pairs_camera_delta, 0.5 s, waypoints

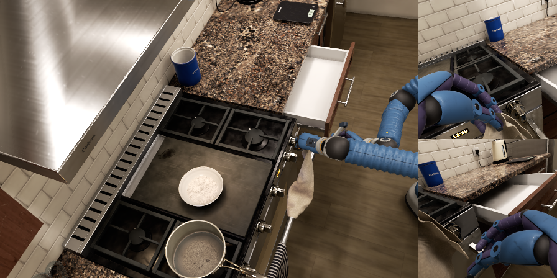R 510 42 1651, -72 42 55, -1 -80 60, 23, tips 15 23 144, 23 60 142, 6 61 142, -11 61 137. L 407 15 1585, 21 12 97, 92 31 -24, 0, tips 14 -36 144, 23 -49 142, 6 -48 142, -11 -43 138. Camera 2310, -17 -59 -79

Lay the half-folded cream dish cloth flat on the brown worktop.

R: position x=-44 y=+5 z=+18 grip=-1 thumb thumb_x=+0 thumb_y=+0 thumb_z=+0 index index_x=+0 index_y=+0 index_z=+0 | L: position x=+0 y=+0 z=+0 thumb thumb_x=+3 thumb_y=-21 thumb_z=-3 index index_x=-3 index_y=+11 index_z=-5 middle middle_x=+0 middle_y=+7 middle_z=-3 ring ring_x=+0 ring_y=-1 ring_z=+0
